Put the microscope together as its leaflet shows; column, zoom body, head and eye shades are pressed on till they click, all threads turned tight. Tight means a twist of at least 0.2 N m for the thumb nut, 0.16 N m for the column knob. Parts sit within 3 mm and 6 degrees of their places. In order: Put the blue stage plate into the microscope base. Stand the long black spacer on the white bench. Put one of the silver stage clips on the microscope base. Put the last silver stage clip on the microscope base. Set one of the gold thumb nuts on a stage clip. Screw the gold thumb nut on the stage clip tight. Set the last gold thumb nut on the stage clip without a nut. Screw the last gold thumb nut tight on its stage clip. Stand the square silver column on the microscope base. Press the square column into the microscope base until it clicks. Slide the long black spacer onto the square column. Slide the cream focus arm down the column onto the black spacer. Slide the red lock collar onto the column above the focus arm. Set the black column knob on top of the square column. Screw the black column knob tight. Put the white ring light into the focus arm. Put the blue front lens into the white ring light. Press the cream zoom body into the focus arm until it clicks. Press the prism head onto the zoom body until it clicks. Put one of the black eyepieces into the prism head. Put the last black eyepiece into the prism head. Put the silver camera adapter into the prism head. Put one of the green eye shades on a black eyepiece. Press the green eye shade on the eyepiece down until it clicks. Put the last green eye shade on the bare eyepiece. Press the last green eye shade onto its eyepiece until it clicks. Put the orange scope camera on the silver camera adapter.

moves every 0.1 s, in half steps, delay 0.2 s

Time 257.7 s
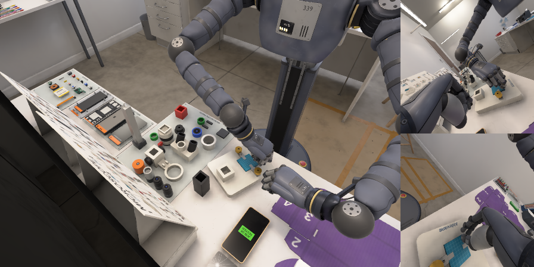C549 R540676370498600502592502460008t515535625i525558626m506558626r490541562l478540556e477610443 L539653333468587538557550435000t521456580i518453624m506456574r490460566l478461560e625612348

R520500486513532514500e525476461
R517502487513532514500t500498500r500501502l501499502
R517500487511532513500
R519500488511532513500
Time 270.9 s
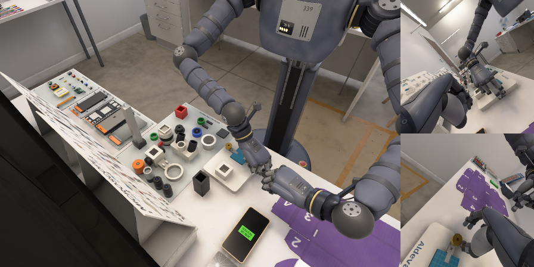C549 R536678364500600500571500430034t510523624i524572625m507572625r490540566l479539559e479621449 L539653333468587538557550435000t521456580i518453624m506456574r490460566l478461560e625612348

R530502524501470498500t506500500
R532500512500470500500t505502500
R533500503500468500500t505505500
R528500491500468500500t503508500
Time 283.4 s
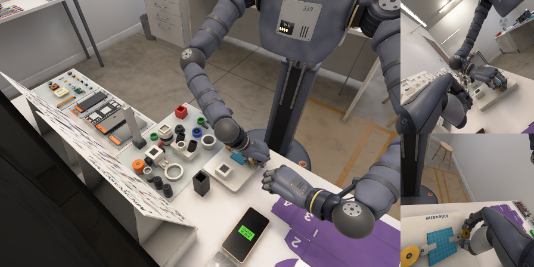C549 R536680370500600500600500505020t515528625i524563626m507563626r490540566l479539559e486619439 L539653333468587538557550435000t521456580i518453624m506456574r490460566l478461560e626613348

Rt502524493i498492497m499491495r500500497l500501498
Rt503531488i498488495m499487493l501500497
Rt503529489r500500497l501501497
Ri498486495m500486494r500500497l501501498
Rt501520494i498490497m500489496l501500498
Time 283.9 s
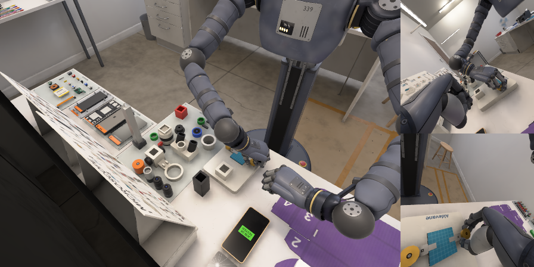C549 R535680370500600501600500505017t515530624i523562625m506562625r490540563l479539557e486619439 L539653333468587538557550435000t521456580i518453624m506456574r490460566l478461560e626613348

Ri498491497m500490496r500500497l500500498
Rl500500498
Ri499491497r500501497l500500498
R502500501500524500500e489496510
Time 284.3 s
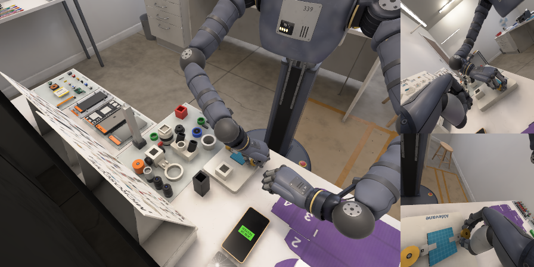C549 R536680370500600500600500505017t515530624i523561625m506562625r490540560l479540554e486619439 L539653333468587538557550435000t521456580i518453624m506456574r490460566l478461560e625613348

R502500501499568502500t500520493r500501498l500501498
R502500501498574499500
R502500501498542499500
Rt503520493r500501499l500501499
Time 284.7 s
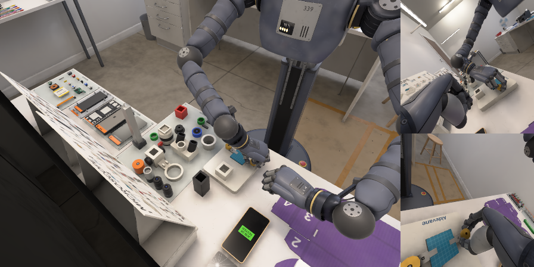C549 R536680370499600501599501483017t515530625i524561625m507562625r490541558l479540552e482619443 L539653333467587538557550435000t521456580i518453624m506456574r490460566l478461560e625612348

R503500499500502500500
Rt504523492i498491497m499487495r499501499
R502500501498520499500t504527490i498489496m499486494r499502499
R502500501500556500500t504528489i498488495m499485493e489512526
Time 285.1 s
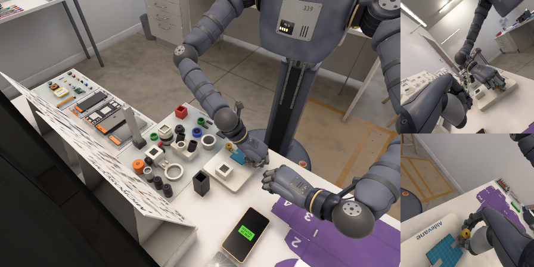C549 R536680370500600500594500465017t514530624i524561625m507563626r490542556l478542551e480619447 L539653333468587538557550435000t521456580i518453624m506456574r490460566l478461560e625612348

R503500499500574500500i498488496r500501500e497534540
R503500499498550499500t503524491i498490496m499487494
Rt503522492i498492497m498489495
Rt504525491i498491497m498487494
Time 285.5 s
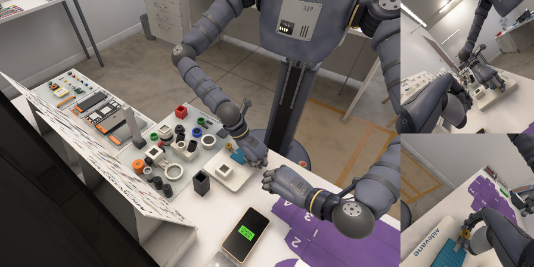C549 R536680370500600500578500437016t515530624i524560625m507562625r490543556l478542551e478623453 L539653333468587538557550435000t521456580i518453624m506456574r490460566l478461560e625612348

Rt504528490i497490497m499486494
R500500500500500500500t504529489i497489496
R502500501500524500500e516528509
R502500501502560501500m498486493e527550525
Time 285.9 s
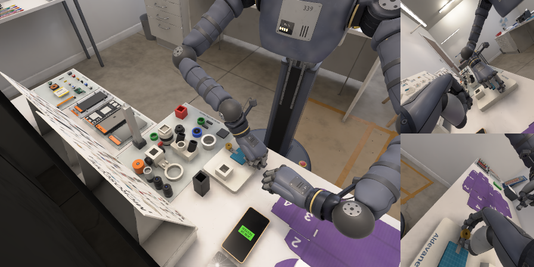C549 R536680370500600500572500431016t514529624i524560625m506562625r490543556l478542551e478624454 L539653333468587538557550435000t521456580i518453624m506456574r490460566l478461560e625612348

R500500500500574500500
R500500500500548500500t505528490
Rt504521493i499492497m500489495
R500500500499502502500t504522492
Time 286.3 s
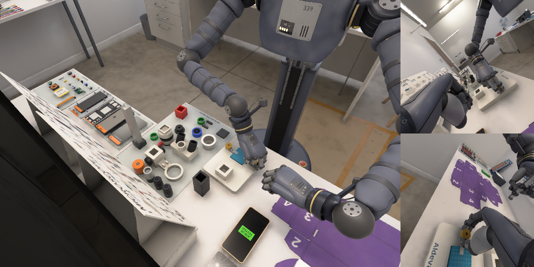C549 R536680370500600500545500411016t514530624i523560625m506562625r490543556l478542551e482632459 L539653333467587538557550435000t521456580i518453624m506456574r490460566l478461560e625612348

Rt503523492i499491497
Rt503526491i498490497m499488495
Rt502517495i499493498m499492497
Rt500504499i500498499m500498499
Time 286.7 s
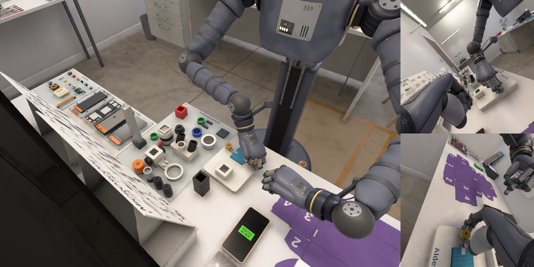C549 R536680370500600500539500408017t515530624i524561625m506562625r490543556l478542551e483633460 L539653333468587538557550435000t521456580i518453624m506456574r490460566l478461560e625612348

Rt500499500i500501500m501501500
Rt500498500i500503500m501502500
R502500501t500497500i499504500m500503500
Rt500496500i500506500m500506500r500499501l500500501
Ri500505500r500498503l500498504
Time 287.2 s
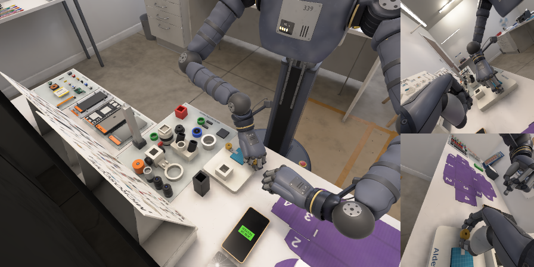C549 R536679369500600500539500408022t515526625i524563625m507564626r490543556l478542551e483633460 L539653333468587538557550435000t521456580i518453624m506456574r490460566l478461560e625612348

Rt500499500r500497504l500499503
Rr500499506l501498505
Rt500501500i500501500r500499504l501500503
Rl500500503
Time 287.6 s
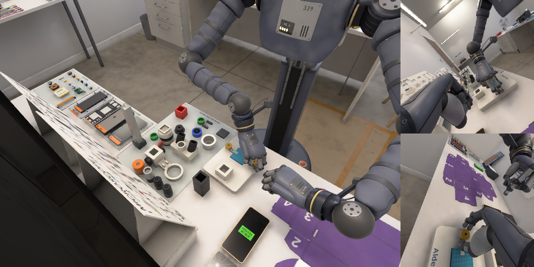C549 R536679369500600500539500408030t515523625i524568625m507569626r490541559l478540554e483633460 L539653333468587538557550435000t521456580i518453624m506456574r490460566l478461560e625612348

Rr500500502l500500502
Rr500500502
Rr500500502l501500501
Rr500500502l501500501
R501502503500488500500
R502502504500456500500
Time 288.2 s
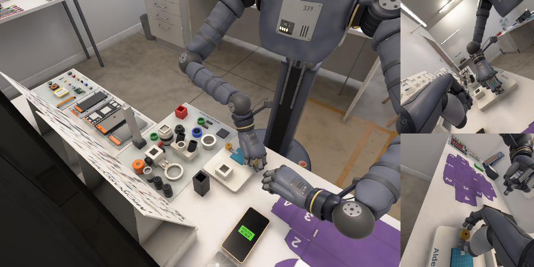C549 R536679369500600500539500408030t515524625i524569625m507569626r490540565l478540558e483633460 L539653333468587538557550435000t521456580i518453624m506456574r490460566l478461560e625612348

R501502503502426501500l500499501
R499500502500412500500
R499500502500408500500
R501500503500404500500
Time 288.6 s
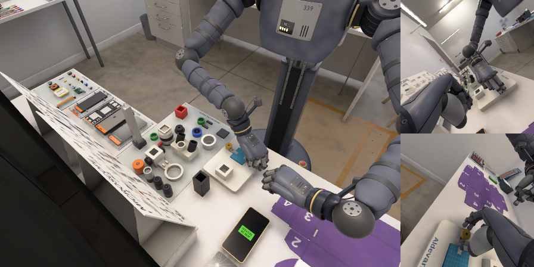C549 R536680370499600501570501428030t515525625i524569625m507569626r490540566l479539559e480628456 L539653333467587538557550435000t521456580i518453624m506456574r490460566l478461560e625612348

R501500503501400498500
R503500502499396497500
R503500502498394499500t500501500m500498500
R502500504500420500500t500505500i500496500m500494500
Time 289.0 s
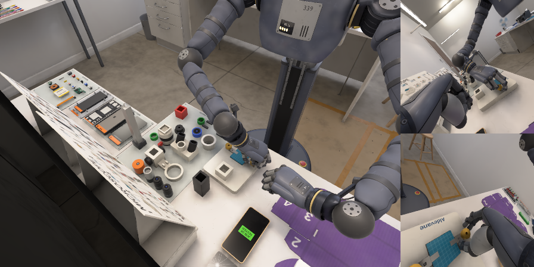C549 R535680370500600500600500491030t515524625i524569625m507569626r490540566l479539560e484622445 L539653333468587538557550435000t521456580i518453624m506456574r490460566l478461560e625612348

R502500504500462500500
R500500504t500505500i500495500m500494500
Rt499500499i500495500m500494499
Ri500495500m500494499
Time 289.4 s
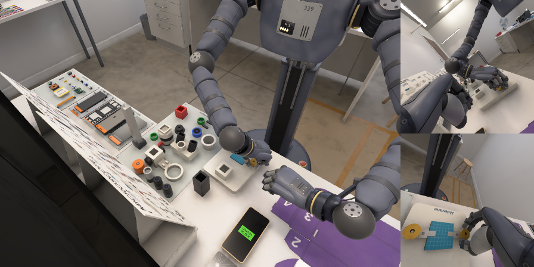C549 R536680369500600500593500536023t516527625i524566625m507564626r490540566l479539560e494618433 L539653333467587538557550435000t521456580i518453624m506456574r490460566l478461560e625612348

Ri500495500m500499499
Ri500495500
Rt501507499i499498499m499496498
Rt502517496i498494498m499490497r500500497l501501498
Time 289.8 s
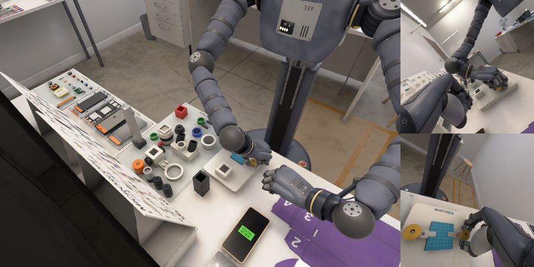C549 R536680370500600500593500536021t515526624i524561626m507562626r490540566l479539560e494618433 L539653333467587538557550435000t521456580i518453624m506456574r490460566l478461560e625612348

Rt502521494i498492496m499488495
Ri498491496r500500497l501500497
Ri498490496m500488495r500500497l501500497
hold
Rt501520494r500500497l500500498
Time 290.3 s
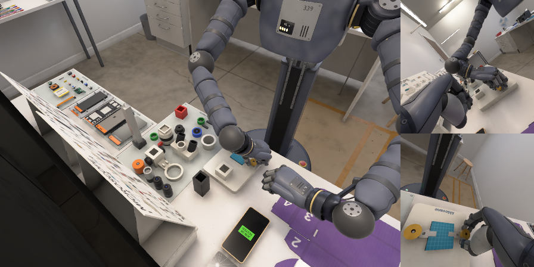C549 R536680370500600500593500536017t515529624i524560625m506561625r490540563l479539557e494618433 L539653333467587538557550435000t521456580i518453624m506456574r490460566l478461560e625612348

Rt501519494i499491497r500500497l500500498
R501500503500528500500l500500498e484500512
R502502501502572501500r500501497l500501498
R501500503500574500500
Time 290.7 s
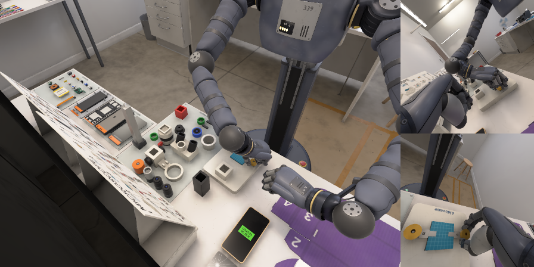C549 R536680370500600500594500534017t515528624i524560625m507561625r490540559l479539554e494618433 L539653333467587538557550435000t521456580i518453624m506456574r490460566l478461560e625612348

R501500503498538499500t501522493i498490497m498487495l500501498
R502500501500510500500t503524491i497489496m498485493r500501499
R500500500t505527490i497488496m498483492l500501499
Rr499502499
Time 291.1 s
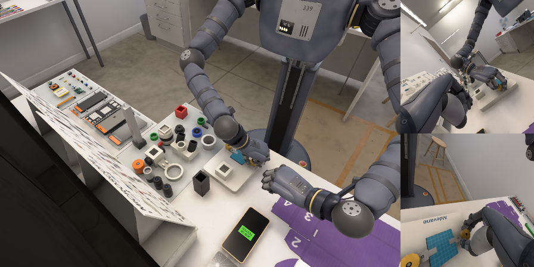C549 R536680370500600500600500496016t513529624i524559625m507562626r490541557l478541552e486621442 L539653333468587538557550435000t521456580i518453624m506456574r490460566l478461560e625612348

R500500500499526502500
R500502500499568502500
R500500500498574499500
R499500502498542499500e485502521
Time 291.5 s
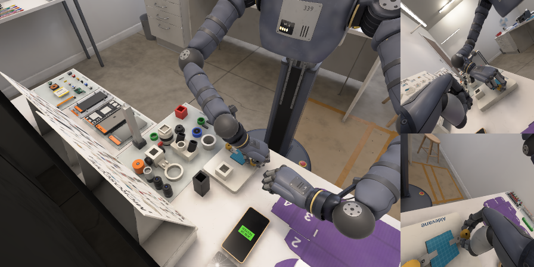C549 R536680370499600501598501482016t514529624i524559625m505561626r490543556l478541551e485622443 L539653333467587538557550435000t521456580i518453624m506456574r490460566l478461560e625612348

hold
hold
R502500501
R500500500500512500500t509535485i496483493m500480490
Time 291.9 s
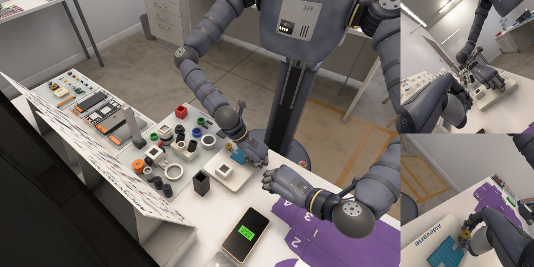C549 R536680370500600500590500457015t512530624i524559625m505561626r490543556l478541551e480623450 L539653333467587538557550435000t521456580i518453624m506456574r490460566l478461560e625612348

R500500500500534500500t509537483i496482492m500479489
R500500500500540500500
hold
R501500503499506502500
